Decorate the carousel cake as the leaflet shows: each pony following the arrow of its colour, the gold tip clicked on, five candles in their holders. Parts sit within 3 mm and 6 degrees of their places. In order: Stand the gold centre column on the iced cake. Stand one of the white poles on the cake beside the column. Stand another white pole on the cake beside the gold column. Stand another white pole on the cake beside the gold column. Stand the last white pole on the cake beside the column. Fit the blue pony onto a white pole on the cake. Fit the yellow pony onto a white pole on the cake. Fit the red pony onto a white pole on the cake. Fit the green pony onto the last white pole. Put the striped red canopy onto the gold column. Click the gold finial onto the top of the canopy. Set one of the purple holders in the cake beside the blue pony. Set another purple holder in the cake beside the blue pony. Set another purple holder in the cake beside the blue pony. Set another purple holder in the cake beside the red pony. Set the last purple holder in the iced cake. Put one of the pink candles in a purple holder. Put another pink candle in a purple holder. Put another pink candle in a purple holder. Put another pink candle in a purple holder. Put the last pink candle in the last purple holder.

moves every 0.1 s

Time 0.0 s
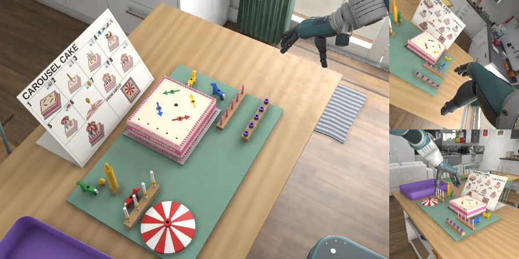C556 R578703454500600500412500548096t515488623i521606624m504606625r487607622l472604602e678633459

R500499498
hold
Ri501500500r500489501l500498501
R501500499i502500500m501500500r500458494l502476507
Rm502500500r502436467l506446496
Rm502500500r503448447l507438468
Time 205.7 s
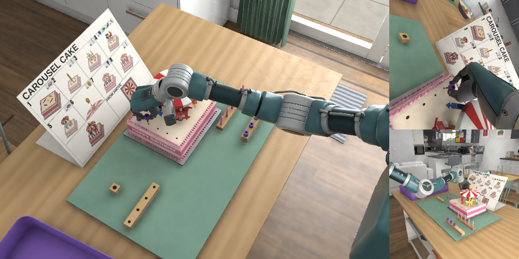C556 R466751438499598521400499501003t516533625i516559626m507544566r490542559l478540554e570714411

R501505498
R501504498
R501503498
hold
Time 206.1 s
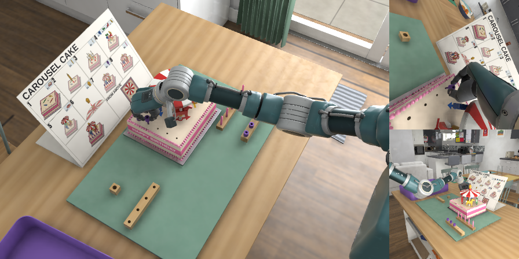C556 R466753438499598521400498501003t516533625i516559626m507544566r490542559l478540554e571715411

R501501499
R501502499
hold
R500501498
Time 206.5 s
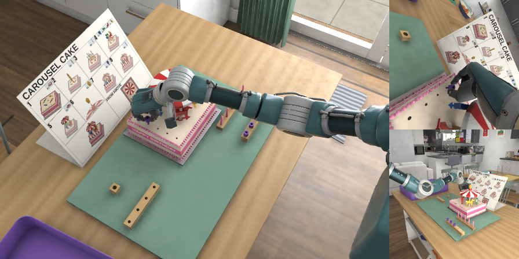C556 R466754438499598521400498501003t516533625i516559626m507544566r490542559l478540554e571715411

R500502498
hold
R501502499
R501503499
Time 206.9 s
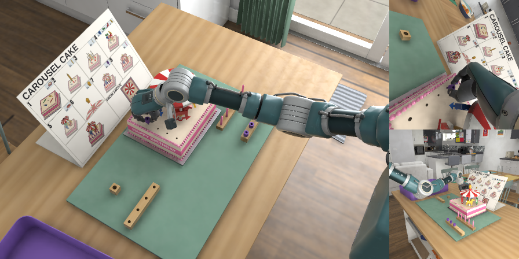C556 R466755438499598521400498501003t516533625i516559626m507544566r490542559l478540554e571715411

R501504499
R500505498
R500504498
R501504498
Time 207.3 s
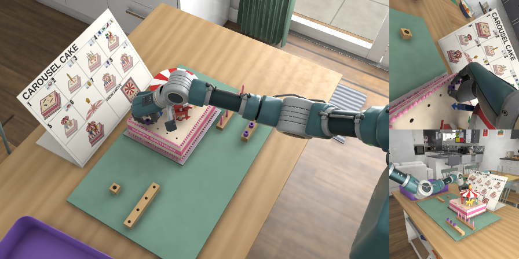C556 R466757438499598521400498501003t516533625i516559626m507544566r490542559l478540554e570715410

R501502499
R501503499
hold
hold
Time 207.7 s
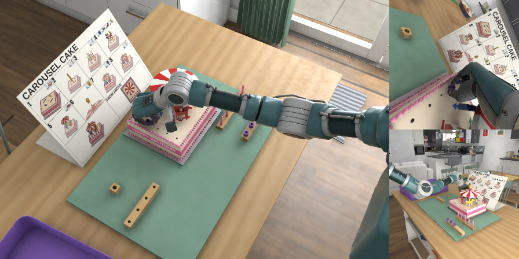C556 R466758438498598521400498501003t516533625i516559626m507544566r490542559l478540554e571716410

Rt500505498
hold
R500500499
hold
hold
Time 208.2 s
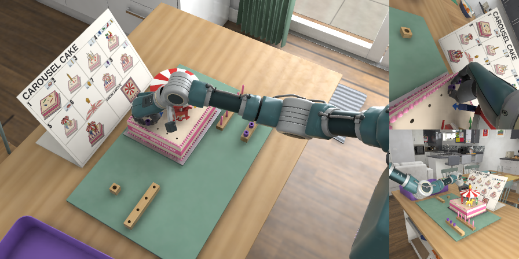C556 R465758438499598521400498501004t515533624i516559626m507544566r490542559l478540554e570716410

Rt500503499i500497499
Rt500501500i500501500
Rt500499500
Rt500498500i500502500
Rt500498500i500502500
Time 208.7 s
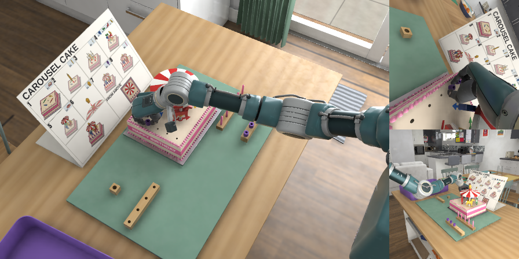C556 R466758438499598521400498501006t515532624i516560626m507545566r490542559l478540554e570716410

Rt500497500i499503500
Rt500494500i499509500m500500502r500500502l500500502
Rt500496500i499509499m500501503r500498503l500500503
Ri499508499m499501504r500498504l500500503
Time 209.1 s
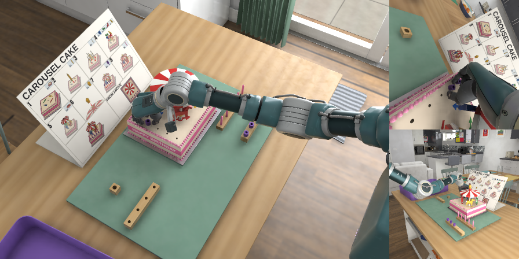C556 R465758438499598521400498501014t515527624i515567626m507545568r490541561l478540555e570716410

Ri500503499m499500502r500498503
R501493498i500499500m500500502r500500502l500500502
R500480498i500497500m500500502r500500502
R501465499
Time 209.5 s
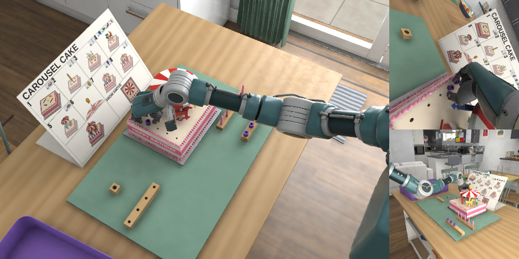C556 R466755438499598521400498501016t515526624i515569625m506545571r490540564l478540558e571715410

R503454499500501500500m500500502r500500502l501500501
R509450500l501499501
R516451502500502500500m500499501
R526461504500503499500m500499501
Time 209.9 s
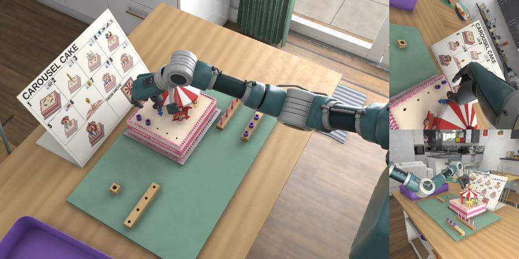C556 R469736439498598522400498502015t515526624i515568625m506545573r490540566l479539559e572712415

R536473505499504499500
R545485506499505499500m500499501
R551496507500506500500
R553504507500506499500
